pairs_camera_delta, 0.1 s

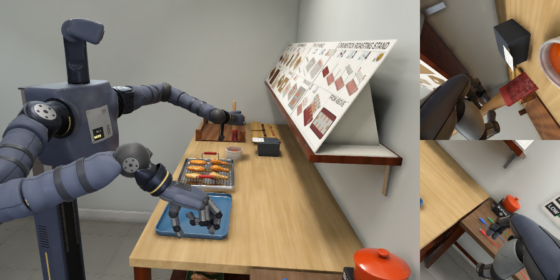R -32 203 755, 13 95 29, 98 -17 10, 54, tips 15 12 124, 23 81 125, 6 82 126, -10 40 66, -22 39 60. L 128 -88 1750, -6 4 100, -100 1 -6, 7, tips 18 -31 106, 18 -62 107, 6 -45 63, -10 -43 56, -22 -42 51. Base. Camera 1471, 1 -96 -28

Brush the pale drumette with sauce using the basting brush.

R: position x=+0 y=+0 z=+0 thumb thumb_x=+0 thumb_y=+0 thumb_z=+0 index index_x=+0 index_y=+0 index_z=+0 ring ring_x=+0 ring_y=+0 ring_z=+0 little little_x=+0 little_y=+0 little_z=+0 | L: position x=+1 y=+26 z=+7 rotation rx=-0.1 ry=+0.0 rz=+0.0 grip=-7 thumb thumb_x=+1 thumb_y=-5 thumb_z=-3 index index_x=+1 index_y=+5 index_z=-3 middle middle_x=+0 middle_y=+0 middle_z=+0 ring ring_x=+0 ring_y=+0 ring_z=+0 little little_x=+0 little_y=+0 little_z=+0
